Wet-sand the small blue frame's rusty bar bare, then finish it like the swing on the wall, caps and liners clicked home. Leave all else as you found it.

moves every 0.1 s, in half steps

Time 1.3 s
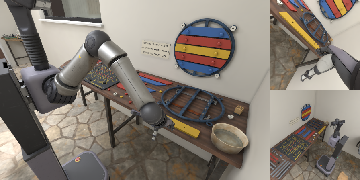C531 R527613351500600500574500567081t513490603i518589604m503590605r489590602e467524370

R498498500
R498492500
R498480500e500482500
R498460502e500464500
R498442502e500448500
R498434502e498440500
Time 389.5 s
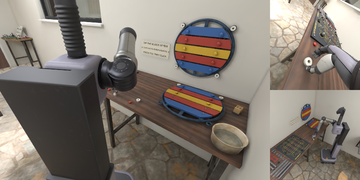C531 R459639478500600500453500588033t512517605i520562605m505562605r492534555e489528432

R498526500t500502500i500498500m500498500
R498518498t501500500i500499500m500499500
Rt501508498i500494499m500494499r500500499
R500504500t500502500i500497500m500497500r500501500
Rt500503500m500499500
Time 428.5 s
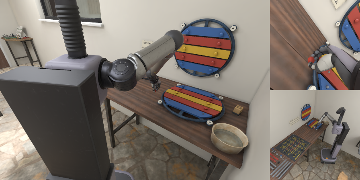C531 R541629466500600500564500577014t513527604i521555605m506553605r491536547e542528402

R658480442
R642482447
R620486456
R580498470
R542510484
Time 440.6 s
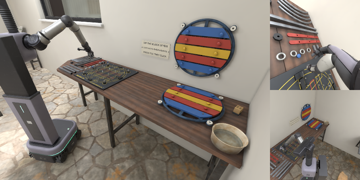C531 R373616626500600500518500598030t513518605i520560606m505561605r491534556e361517554

hold
hold
hold
hold
hold
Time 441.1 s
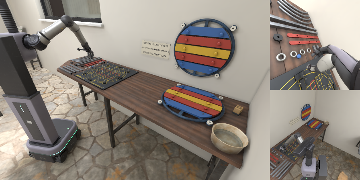C531 R372616626500600500518500598030t513518605i520560606m505561605r491534556e360517555

hold
R493524516500522500500t500507500i500494500m501496500
R490552531500546500500
R486578544500568500500t500506500i500494500m500496501
R485588550500578500500t500505500i500494500m500495501
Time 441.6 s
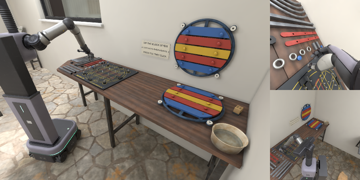C531 R371624631500600500540501591018t513525605i520554606m505557606r491534556e360522559

R487586545500576498500t500505500i500494500m500495500
R487576537502566498500t500505500i500493500m500494500
R489552525502544500500t500505500i500493500m500494500
R492526512502524500500t499505500i499493500m500494500
Rt499505499m500494499
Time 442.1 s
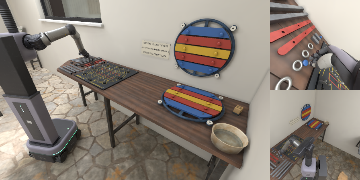C531 R369636637500600500570500572001t513532605i520544606m505547606r491534556e355534572

Rt500506499m500494499
Rt500504499i500497499m500498499r500500499
Rt501507497i499495498m500497498r500500498
Rt501512495i498493497m499495497r500500497
Rt501504499i499497499m500498500
Rt501502500i500498499m500499500r500500498
R497498496r500500498
Rr500501498
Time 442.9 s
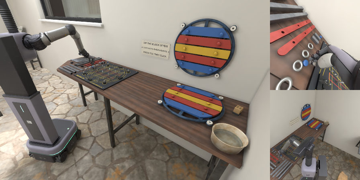C531 R369636637500600500570500571000t512535604i520541605m505543605r492534552e355534572

hold
hold
R500512498
R499524496
R499532496
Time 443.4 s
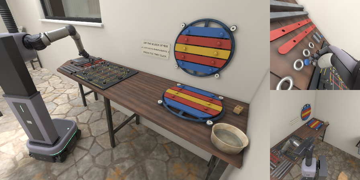C531 R369638637500600500570500571000t512536604i520541605m505543605r491535551e355535572

R498528498
R498522500
R498514498
R501506496
R506504491t501505498i499497499
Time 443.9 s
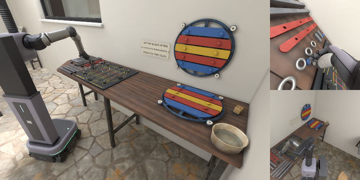C531 R369642637500600500570500571000t512536604i520541605m505543605r491535551e355539573

R512504487t501510496i498495498m499496498
R514504487t502513495i497494498m499495497r500501498
R514502487
R512502487r500501498
R508500490i499493497r500501498
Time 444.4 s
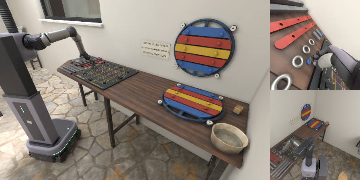C531 R372642635500600501570500571000t512538603i519541605m505543604r491536549e357539572

R503498493m500495498
R499492496e506494491
R498484498i498495498
R496478501t501503498i499500499m500501499r500499501
R494478501t501490501i500511501m501511501r500499504
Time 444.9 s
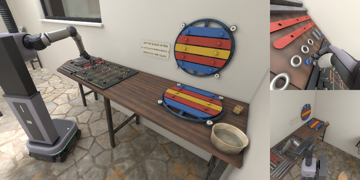C531 R372640634500600500570500571000t512538603i520542605m505544604r491536548e358537571

R494484501t500481501i500518500m500517500r500497506
R496490499t500481501i500517500m500515501r500498506
Rr500499504
Rr500500503
hold
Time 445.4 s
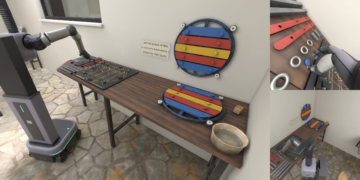C531 R372638634500600500570500571029t512518604i520560605m505560605r492534555e358536570

hold
R500510500
R502522500
R502530500
R500530498t500504500i500496500m500496500
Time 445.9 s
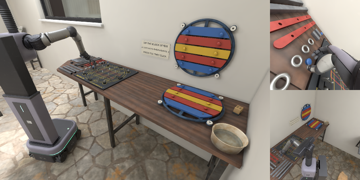C531 R372642634500600500570500571030t512518604i520560605m505561605r492534556e358538571

R498524500m500495500
R498518498t500504500i500495500m500495500
Rt500504500i500495500m500495500
hold
Rt500503500
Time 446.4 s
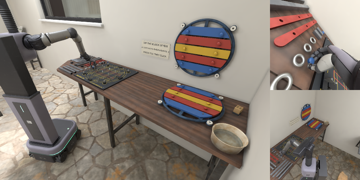C531 R372645634500600500570500571018t512523604i520554605m505554605r492534556e357541572

R498500498m500499499r500500499
Rt501507498i499497499m500497498r500500498
Rt501512496i498494498m500494497r500500497
R498494498t501513496
R498484498i499492498m500494499r500500498
R498458498t501509498i499493498m500495499r500500498
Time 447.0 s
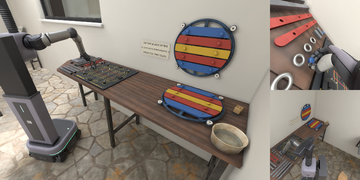C531 R372644634500600500570500571015t512525604i520554605m505552605r492534553e357541572

R498426500t501507498i499494498m500496499r500500498
R498388500r500500498e500414467
R498362498t501508498m500497499r500500498e496400458
R498366498i500496499r500500498e493406456
R497390496t501510498i500495499r500501498e493426463
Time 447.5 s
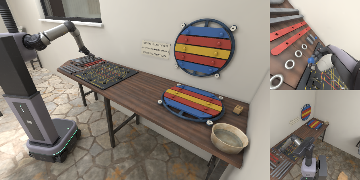C531 R372624635500600501570500571016t512524604i520553605m505552605r492534550e357526566

R497430496t501512497i499494499m500496498r500501498
Rt501508498i499495499m500497499
Rr500501499
hold
Rr500501499
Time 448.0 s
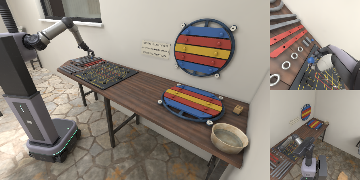C531 R372616634500600500570500571016t512525604i520553606m505552605r491536547e356520563

hold
hold
R498498500 B498497500
B495492500
B491486500
B487481500
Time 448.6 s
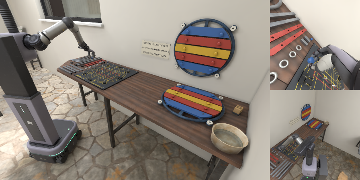C531 R375616632500600500570500571016t512525604i520553606m505552605r491536547e359520561

B482475500
B479470500
B476465500
B473460500
B470455500
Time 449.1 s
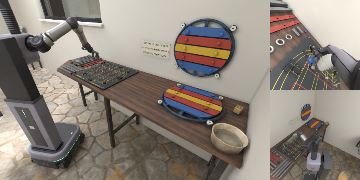C531 R391616616500600500570500571016t512525604i520553606m505552605r491536547e373520547

B467452500
B465449499
B463446499
B461443500
B460440500
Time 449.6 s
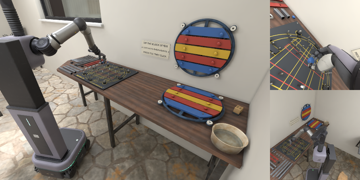C531 R416616592500600500570500571016t512525604i520553606m505552605r491536547e397520523

B459439500
B458438500
B457438500
B457438500
B458438499
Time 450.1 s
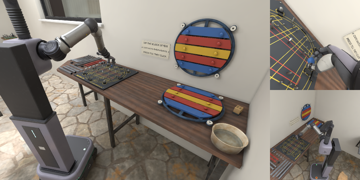C531 R444616564500600500570500571016t512525604i520553606m505552605r491536547e425520496

B459439499
B460441500
B462444500
B463446500
B465449500
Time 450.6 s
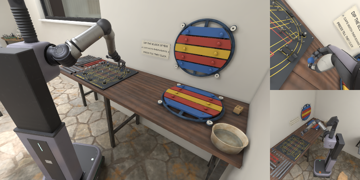C531 R470616539500600500570500571016t512525604i520553606m505552605r491536547e452520470

B468453500
B471457500
B474462500
B477466500
B480471499
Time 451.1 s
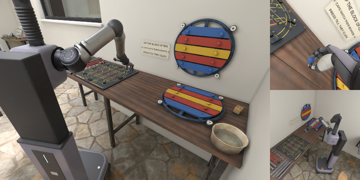C531 R488616521500600500570500571016t512525604i520553606m505552605r491536547e471520451

B484476500
B488482500
B492488500
B495494500
hold
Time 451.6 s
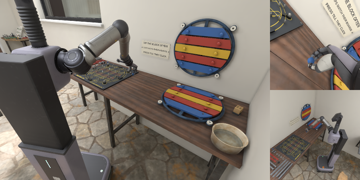C531 R494616515500600500570500571016t512525604i520553606m505552605r491536547e478520444

hold
hold
hold
hold
hold
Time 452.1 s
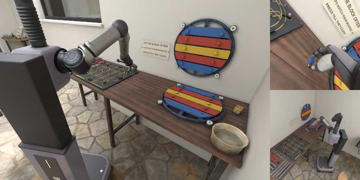C531 R494616515500600500570500571016t512525604i520553606m505552605r491536547e478520444

hold
hold
R520500476500506500500
R545504450500514500500
R575508416500524500500
R597512391500530500500
